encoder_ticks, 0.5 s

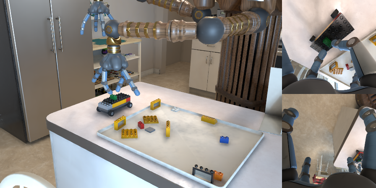R joints 51 106 -84 83 105 -97 -56, 752 -351 1232, 0 0 -100, 0 100 0, 195, tips 0 -110 179, 109 0 179, 0 109 179, -109 0 179. L joints 30 89 -91 78 87 -88 76, 810 156 1021, 2 1 -100, -88 -48 -2, 26, tips 0 23 179, 146 0 157, 0 -23 179, -146 0 158. Torso joints 355. Base. Camera 1128 1309 1439, -35 -87 -35, -93 37 1
2624,3250,1089,2996,3241,942,1415,195,0,-110,179,109,0,179,0,109,179,-109,0,179,2393,3055,1010,2934,3042,1049,2915,26,0,23,179,146,0,157,0,-23,179,-146,0,158,355,0,0,2048

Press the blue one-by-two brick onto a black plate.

2624,3252,1090,2993,3242,940,1413,195,0,-110,179,109,0,179,0,109,179,-109,0,179,2565,3073,1007,3107,3060,1047,2756,42,0,30,179,146,0,157,0,-30,179,-146,0,158,352,0,0,2048
